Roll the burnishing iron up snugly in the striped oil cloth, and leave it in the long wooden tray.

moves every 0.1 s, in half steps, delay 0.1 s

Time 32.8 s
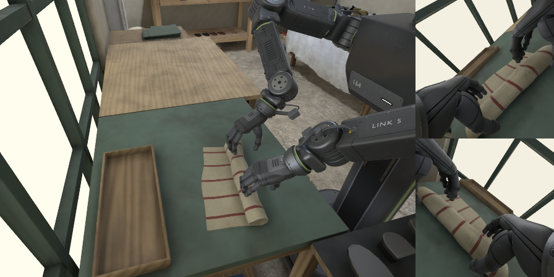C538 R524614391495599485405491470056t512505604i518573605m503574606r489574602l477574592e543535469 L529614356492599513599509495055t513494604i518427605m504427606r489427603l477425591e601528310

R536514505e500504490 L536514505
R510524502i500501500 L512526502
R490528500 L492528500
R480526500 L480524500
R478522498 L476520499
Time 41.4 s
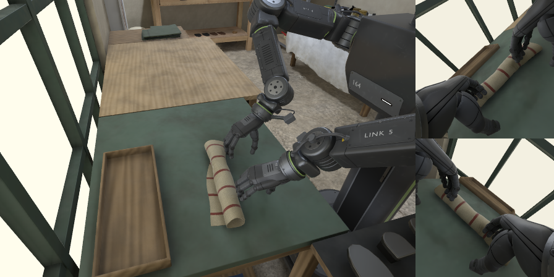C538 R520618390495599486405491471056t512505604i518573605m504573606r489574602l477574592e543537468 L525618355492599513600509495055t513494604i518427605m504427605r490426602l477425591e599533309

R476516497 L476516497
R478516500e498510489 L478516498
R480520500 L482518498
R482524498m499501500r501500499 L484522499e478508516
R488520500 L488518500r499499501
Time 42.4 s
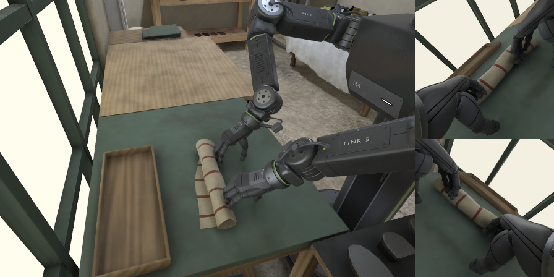C538 R514624389495599486405491470056t512505604i518573605m503573605r490573602l477574592e542541466 L518623354491599512599510495055t513494604i518427605m504426605r490427602l477425591e593536312

R502496502 L504500501r499499500
R506476501 L508482502
R510454502 L512458502m500502500
R502434500m500499500 L502434502
R488428500 L488426500r501501500e506440524
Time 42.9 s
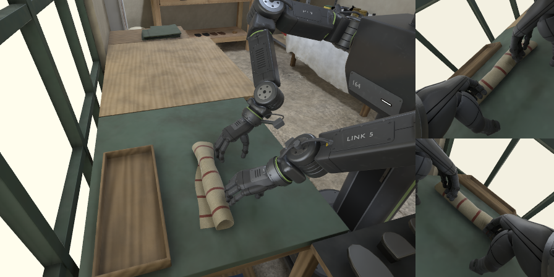C538 R514620389495599486405491470056t512505604i518573605m503574605r490573603l477574592e542539467 L519620354492599513599509495055t513494604i518427605m503427606r489425602l477425591e594534312

R468442498 L468442498e495464524
R456464495 L458464496e487494516
R466484497 L466484497e486508507
R482494498
hold
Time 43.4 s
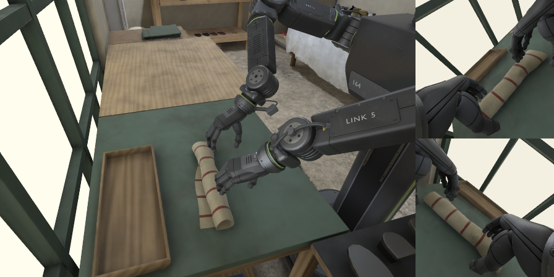C538 R508610389495599486405491470056t512505604i518573605m503574605r490573603l477574592e544532468 L512610353492599513600508495055t513494604i518427605m503427606r489426602l477425591e594527316

hold
hold
L524494492
L547486481500498500500
L576476466500496500500
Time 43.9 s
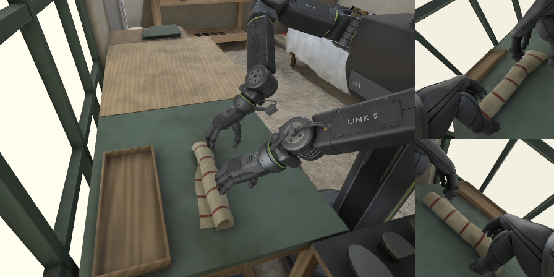C538 R508610389495599486405491470056t512505604i518573605m503573605r490573603l477574592e544532468 L514610353492599513600509495055t513494604i518427605m503427606r489426602l477425591e595527315

L596470458500496500500
L607466452500496500500
L612466451500496500500
L612464451500496498500
L613464453500496498500
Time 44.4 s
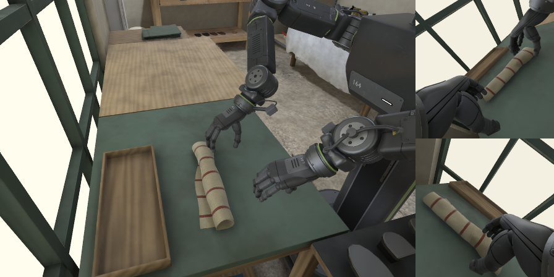C538 R508610388495599486405491470056t512505604i518573605m503573605r490573603l477574592e544532468 L535603343490599512600510499055t513494604i518427605m503427606r489426602l477425591e615525303

L611464453498496498500
L609466456498496498500
L595472462e622512493
R502498502 L579478471500498498500e597500507
L550486483e559490510
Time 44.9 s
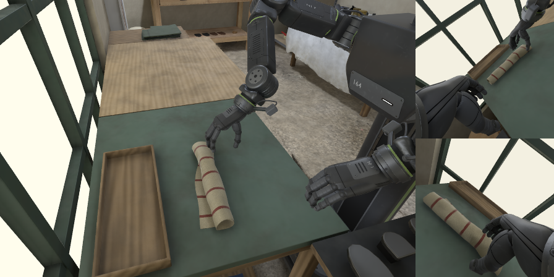C538 R508610388495599486405491470056t512505604i518573605m503573605r490573603l477574592e544533468 L557596332490599512600510502055t513494604i518427605m503427606r490426602l477425591e645528296

hold
L509496498
hold
hold
hold
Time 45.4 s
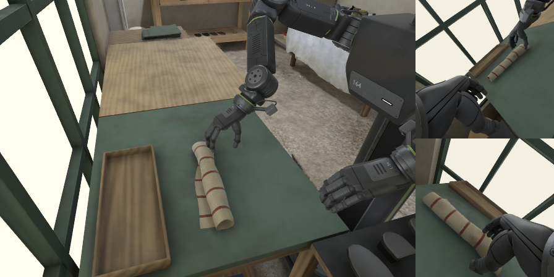C538 R508610388495599486405491470056t512505604i518573605m503573605r490573603l477574592e544533468 L561595331491599512600509502055t513494604i518427605m503427606r490426602l477425591e653527298

L502498498500498500500
L500498490504494503500e507514495
L496500477507488504500e514530491
L492504466511482506500e519550485
L490508457515478507500e524566482
L484516456519476508500e520586480
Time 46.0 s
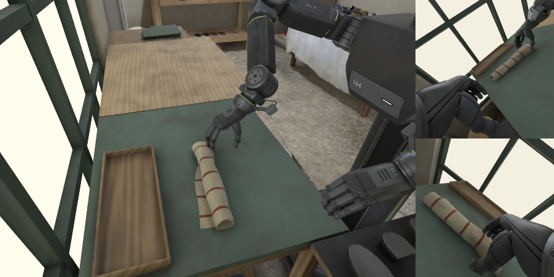C538 R508610389495599486405491470056t512505604i518573605m503573605r490573603l477574592e544533468 L561595328489598515599510507055t513494604i518427605m503427606r490426602l477425591e655530297

L475524460523476509500e514602478
L464536475527478507500e496614479
L450544496527482505500
Re500500498 L435550522526490501500e443618487
L421548550522498500500e416608492
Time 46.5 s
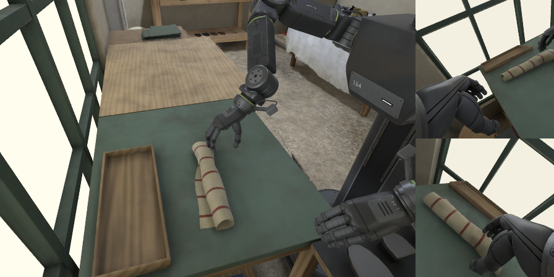C538 R508610388495599486405491470056t512505604i518573605m503573605r490573603l477574592e544533468 L554601320479593530595512527055t513494604i518427605m503427606r490426602l477425591e657551292

L408542576517508497500e390590499
L404534595507514495500e370562507
L402522605497520495500e358534515
L408510606487522495500e357506523
L415500599478522496500e360478529
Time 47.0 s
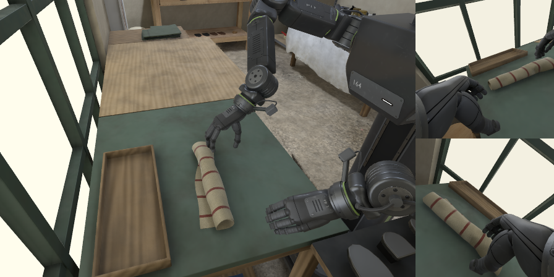C538 R508610388495599486405491470056t512505604i518573605m503573605r490573603l477574592e544532468 L534610335484589542597507523055t513494604i518427605m503427606r490426602l477425591e634569292

L426492585472520497500e373460534
L436486567468518498500e389448537
L445482550467514500500e409446537
L457480534469510502500e426444534
L467482522473508503500e445452532
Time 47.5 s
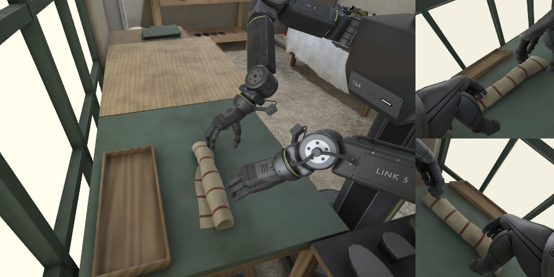C538 R508610389495599486405491470056t512505604i518573605m503573605r490573603l477574592e544532468 L519610351492596528599506508055t513494604i518427605m503427606r490426602l477425591e607562299

L479486512479506502500e466468520
L489488506e481482513
L497494504e491492506
Le495498503
hold
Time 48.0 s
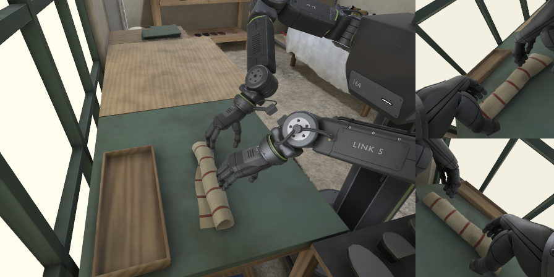C538 R508610389495599486405491470056t512505604i518573605m503573605r490573603l477574592e544532468 L513607354492599512600508502055t513494604i518427605m503427606r490426602l477425591e600555304

hold
R497508504500492500500 L502518502
R491516506500486500500 L502538502500498502500
R487526506500486500500e491530513 L498546502
R487530502e488544510 L494542501
